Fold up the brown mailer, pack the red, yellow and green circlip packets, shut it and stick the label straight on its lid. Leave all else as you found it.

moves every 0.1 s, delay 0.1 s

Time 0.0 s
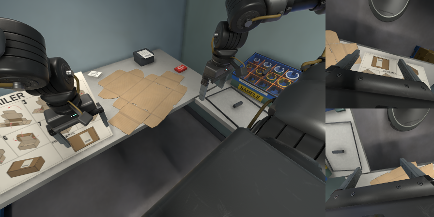C547 R549593359500600500422500437110e604506337 L441597312500600500422500437110e422490261 E461547

hold
R500498500 L500498500
R500494500e500494500 L500494500e500494500
R500488500e500488500 L500488500e500488500
R500482499e500482501 L500483499e500482501
R500478499e500478500 L500478499e500478500
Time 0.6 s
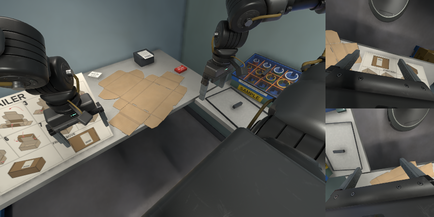C547 R549593359500600500422500437110e604506337 L441596312500600500422500437110e422490261 E461547

R499473500e500475499 L500473499e500475498
R499472500e500475498 L500472500e500475497
R500475500e500477499 L500475500e500477499
R500477499e500477500 L500477500e500478500
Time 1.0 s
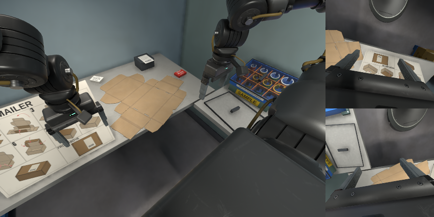C547 R549592359500600500422500437110e604506336 L441595312500600500422500437110e422489260 E461547

R500478500e500477500 L500478500e500477500
R500477500e500477500 L500478500e500477500
R500477499e500478500 L499477500e500477500
R500477499e500477500 L500476500e500477500
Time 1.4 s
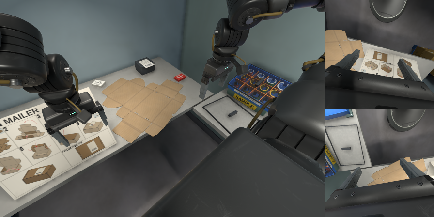C547 R549592359500600500422500437110e604505336 L441595312500600500422500437110e422489260 E461547

R500479499e500478501 L500479499e500478501
R500477500e500477500 L500478499e500477500
R500477500e500478500 L500478500e500478500
R500478500e500478500 L500478500e500478500
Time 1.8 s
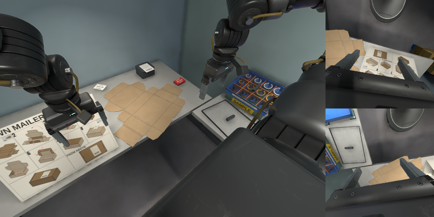C547 R549592359500600500422500437110e604506336 L441595312500600500422500437110e422489260 E461547

R500479500e500478500 L500478500e500478500
R500477500e500477500 L500477500e500477500
R500476500e500477500 L500476500e500477500
R499477499e500478500 L500478499e500477500
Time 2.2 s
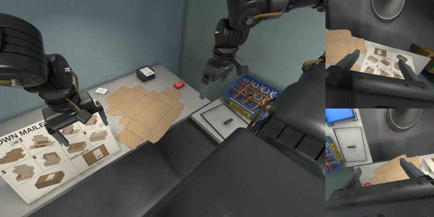C547 R549592359500600500422500437110e604505336 L441595312500600500422500437110e422489260 E461547

R499481499e500480502 L499481499e500480501
R500486500e500483503 L499486500e499483503
R500492500e500490502 L500492500e499490503
hold
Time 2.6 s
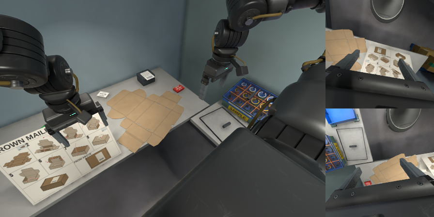C547 R549593359500600500422500437110e604506337 L441596312500600500422500437110e422489261 E461547

R500500500 L500500500
hold
hold
hold
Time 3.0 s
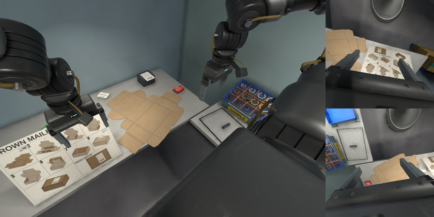C547 R549594359500600500422500437110e604507337 L441597312500600500422500437110e422490261 E461547

E509503
E532511
E564522
E590530
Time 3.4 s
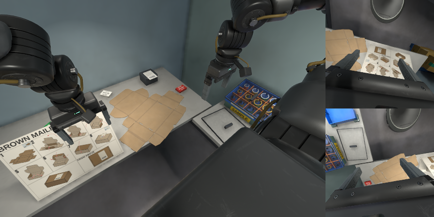C548 R554593357500600500419500441110e608506333 L445597315500600500419500441110e423490264 E464548

E598533
E585529
E555519
hold
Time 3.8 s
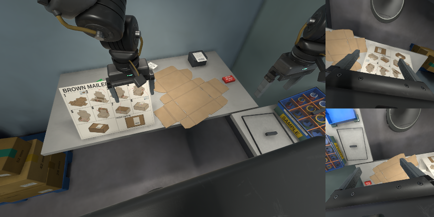C555 R598591329500600500403500476110e639504286 L481594332500600500403500475110e442487293 E486555

hold
hold
hold
hold
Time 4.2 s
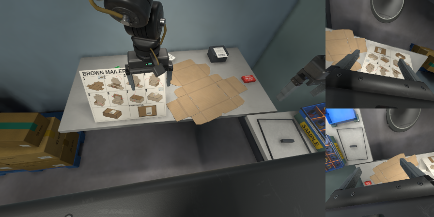C557 R607590320500600500401500485110e644503273 L490593334500600500401500485110e448486299 E491557

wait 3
R501501499500499501500
R501503498501499502500
R502506497501498503500e508510492
R503509496501497504500e509513491
R502511496502496505500e511517489
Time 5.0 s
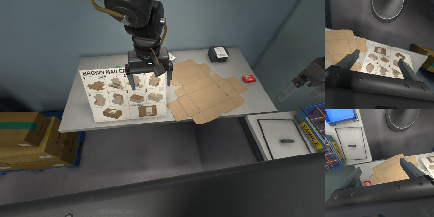C557 R608591319498600501401498483110e646506272 L490593334500600500401500485110e448486299 E491557

R500513496502495506500e514523488
R497516496502494507500e515528489
R494519496503492508500e515533489
R490521497504490509500
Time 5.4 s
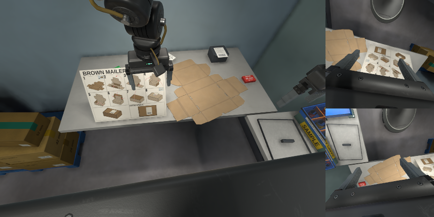C557 R608597318489599503403490477110e651515267 L490593334500600500401500485110e448486299 E491557

R485524499504488510500e513542494
R478525500504486511500e510544499
R472525502505483511500e508548504
R464524505507480511500e504551511
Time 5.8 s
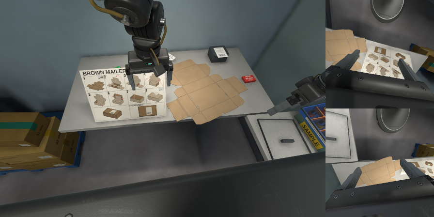C557 R602606317474597505411478460110e656531265 L490593334500600500401500485110e448486299 E491557

R457523507508478511500e499551518
R451521508509475510500e494550526
R446517508510473510500e489544532
R442512509511471509500e484538538
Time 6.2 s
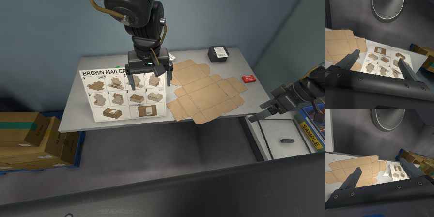C557 R586616319458591504431472433110e656552272 L490593334500600500401500485110e448486299 E491557

R439509508512469507500e479533544
R438504507514467506500e473525550
R438501506516466504500e469519552
R441498504517465502500e466508553
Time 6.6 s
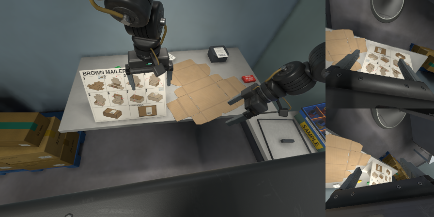C557 R562620323448585499470480407110e647566289 L490593334500600500401500485110e448486299 E491557

R445496502517465501500e462499553
R450495500518464499500e459491552
R457494499518465497500e458484548
R464494499518466495500e458475544
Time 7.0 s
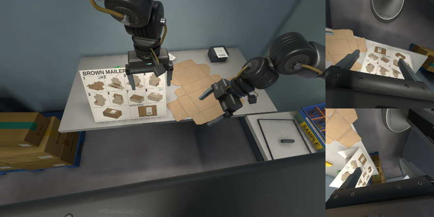C557 R539619324449586493519503402110e632567311 L490593334500600500401500485110e448486299 E491557

R470494499518468493500e456471540
R477495501518470492500e457468534
R482495502517471491500e458464529
R488496504516473491500e463462523
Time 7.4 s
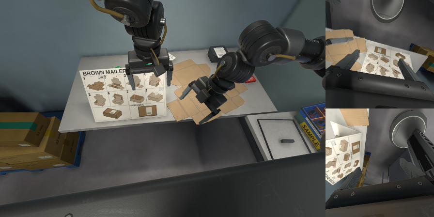C557 R526617324460591494562522425110e614556327 L490594334500600500401500485110e448486299 E491557

R492495506515475490500e464462517 Le501500500
R496496507514478490500e468465513
R499496507512481490500e471468509
R500493508511484491500e475469506
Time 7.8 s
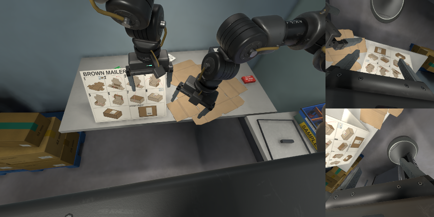C557 R523616326474596503587525457110e600541335 L490594334500600500401500485110e449487299 E491557

R501495507509486492500e477473503
R502496506507489493500e482479502
R502497506506492494500e485482501
R502497505504495496500
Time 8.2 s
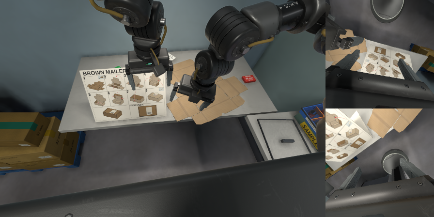C557 R523613329483598511596519479110e591530337 L490594334500600500401500485110e449486299 E491557

R501498502502497498500
hold
R500500500
hold
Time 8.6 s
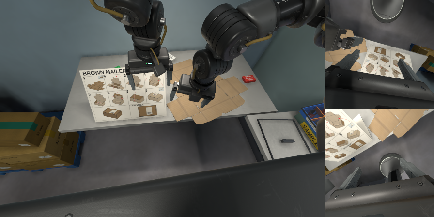C557 R524612330486598514598516485110e588527337 L490593334500600500401500485110e448486299 E491557

hold
R515483513496491495460e514477490 L481501498500487500500
R529466526493482491460e523458480 L463501496500472500488
R533459530492478490460e518451477 L458501495500459500500e454504507
R528465525492479490462e504459482 L464501495500451500477e456509508
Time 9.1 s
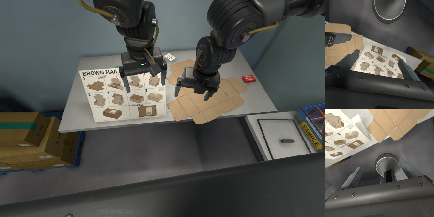C557 R529606335491599508599509495097e592519333 L483594333500600500405500468110e442486299 E491557

R519476518495486493500e499473489 L469501497500447500500e462508506
R511486512 L471501498500446500484e468506502
R506494506 L472501497500446500500e470505500
L472500496500445500489e470505498
